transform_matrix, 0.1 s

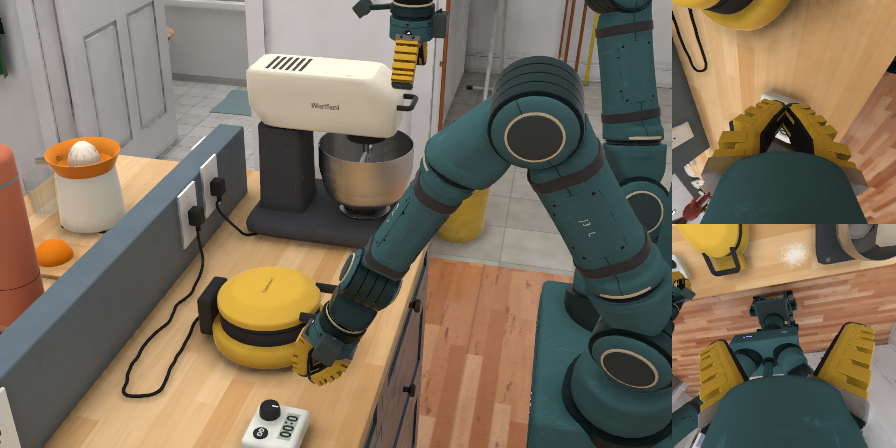R 437 -157 431, 0 0 -100, 0 -100 0, 87. L 504 198 91, 45 -1 -90, -90 1 -45, 0. Camera 229 1070 854, 23 -84 -49, -97 -26 0
right matrix: 1.000 0.001 0.000 0.437 0.001 -1.000 0.001 -0.157 0.000 -0.001 -1.000 0.431; gripper: 0.087
left matrix: -0.013 -0.895 0.445 0.504 -1.000 0.009 -0.012 0.198 0.006 -0.446 -0.895 0.091; gripper: 0.000

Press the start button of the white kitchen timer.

right matrix: 1.000 0.001 0.000 0.438 0.001 -1.000 0.000 -0.157 0.000 0.000 -1.000 0.431
left matrix: -0.005 -0.900 0.436 0.532 -1.000 0.004 -0.002 0.236 0.000 -0.436 -0.900 0.093
